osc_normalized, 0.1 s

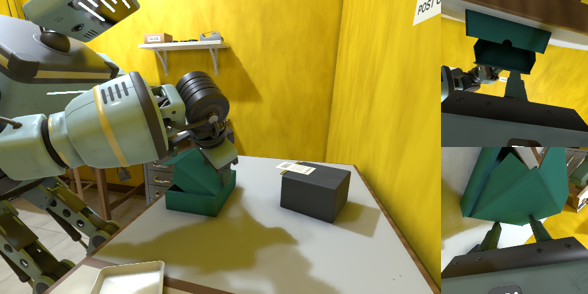R 639 -111 835, -4 62 -78, -70 55 47, 59. L 511 -66 856, 100 -8 -5, 8 100 1, 0. Base. Camera 763 -614 1028, -22 94 -26, 97 22 0

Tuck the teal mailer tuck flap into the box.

[0.000, 0.000, 0.000, 0.000, 0.000, 0.000, -0.08, 0.029, -0.013, -0.028, 0.000, 0.000, 0.000, 1.00, 0.000, 0.000, 0.000]
